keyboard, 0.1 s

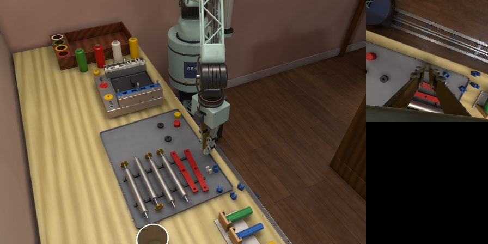R 100 921 841, 0 100 -1, 61 0 -79, 13. Base. Camera 980, 0 68 73, 100 0 0

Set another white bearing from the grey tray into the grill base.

> a4 r19 w4 x13
